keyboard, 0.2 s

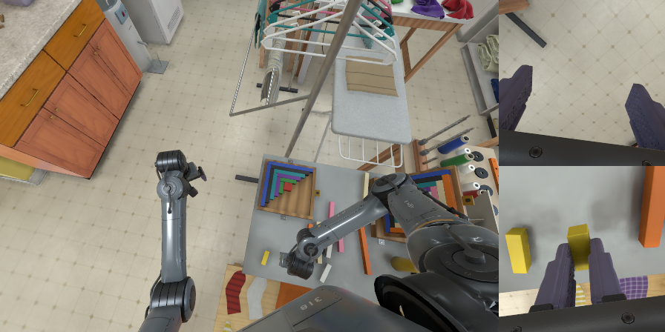R 164 899 -72, 0 100 0, 99 0 -16, 19. L -230 735 216, 0 100 0, -91 0 -41, 94. Base. Camera 1864, 0 93 36, 100 0 0

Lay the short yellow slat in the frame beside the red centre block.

R> d11 f1 w54 e1 x19
